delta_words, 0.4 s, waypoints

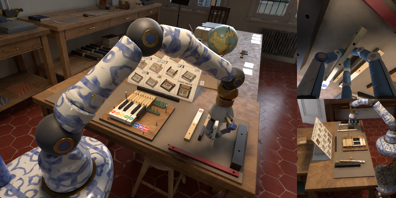R 290 524 570, 0 100 1, -91 0 41, 17, tips 0 -13 147, 15 10 147, -15 10 147. Base. Camera 585, 3 55 84, 100 -5 0

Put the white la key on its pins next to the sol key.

R left 27 up 54 away 22 tipnear 1 cw 20 close 14t500519489i494486495m506487495 B500500500
